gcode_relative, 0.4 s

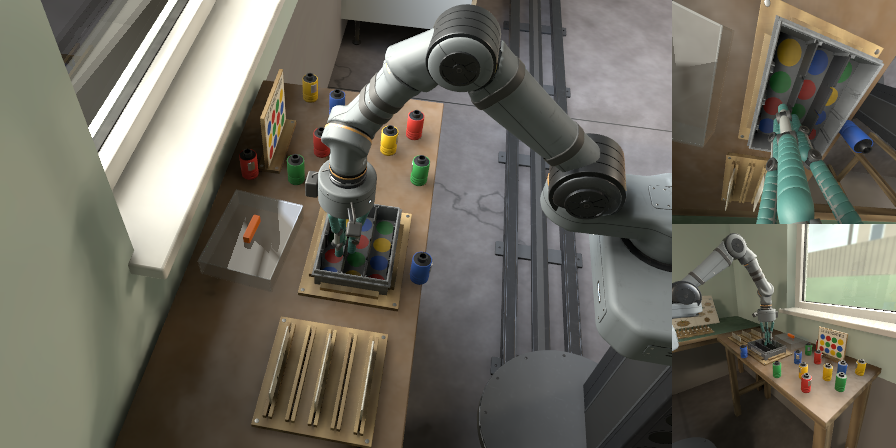R 584 -13 51, 1 0 -100, -49 -87 0, 14. Base. Camera 473 742 1046, 11 -63 -77, -98 -19 1

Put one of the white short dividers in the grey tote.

G91 G1 X-0.3 Y3.0 Z22.1 A0.0 B0.0 C0.0 S13.8
